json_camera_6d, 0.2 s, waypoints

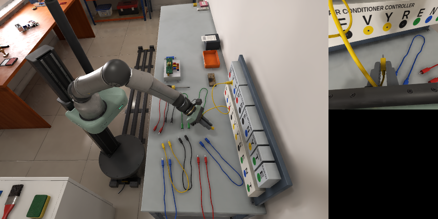R 237 87 946, 77 62 13, -40 64 -66, 11. Base. Camera 1710, -10 -61 -79
{"arm": {"position": [0.237, 0.087, 0.946], "rotation": [0.496, -0.455, -0.739, -0.401, 0.635, -0.660], "gripper": 0.011}, "base": [0.000, 0.000, 0.000]}

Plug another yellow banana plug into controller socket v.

{"arm": {"position": [0.243, 0.083, 0.937], "rotation": [0.522, -0.593, -0.613, -0.226, 0.597, -0.770], "gripper": 0.000}, "base": [0.000, 0.000, 0.000]}
